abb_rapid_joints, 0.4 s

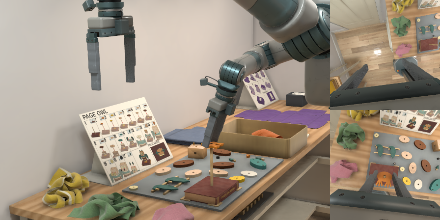R joints 72 27 -96 125 50 -90 -82, 512 -68 202, 32 1 -95, 3 -100 0, 55. L joints -28 126 26 109 119 -74 32, 519 430 483, 0 0 -100, 0 -100 0, 128. Torso joints 883. Base. Camera -331 1461 680, 55 -81 -20, -83 -55 -3
T_ROB_R: MoveAbsJ [71.9,27.4,-95.7,125.0,49.8,-90.4,-82.4], vmax, fine, tool0;
T_ROB_R: g_MoveTo 54.6;
T_ROB_L: MoveAbsJ [-27.7,126.2,26.0,108.8,118.6,-74.3,31.6], vmax, fine, tool0;
T_ROB_L: g_MoveTo 128.0;
Set_torso [883.0];
Set_base [0.0,0.0,0.0];

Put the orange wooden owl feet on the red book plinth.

T_ROB_R: MoveAbsJ [67.7,27.2,-98.7,121.2,44.1,-86.8,-83.3], vmax, fine, tool0;
T_ROB_R: g_MoveTo 44.6;
